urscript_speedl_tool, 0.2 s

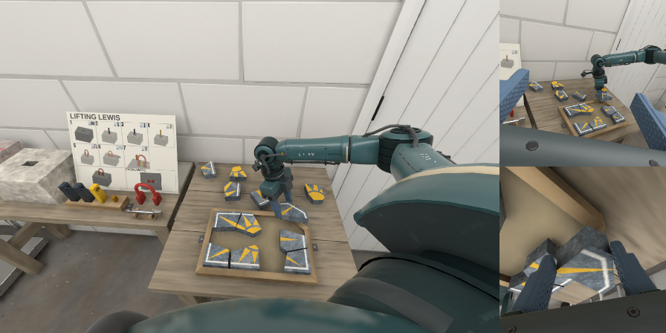R 110 530 395, 29 93 -23, 60 0 80, 59. L -391 151 43, 59 9 80, 80 -4 -59, 110. Base. Head -32 42. Camera 1375, 0 67 74, 100 0 0

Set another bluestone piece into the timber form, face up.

speedl(in_tool([-0.026, -0.069, 0.033, 0.22, -0.02, 0.59]), a=5) # right
rq_move(142) # right
speedl(in_tool([0.000, 0.000, 0.000, 0.00, 0.00, 0.00]), a=5) # left
rq_move(0) # left
set_base([0.000, 0.000, 0.00])
set_head([0.00, 0.00])
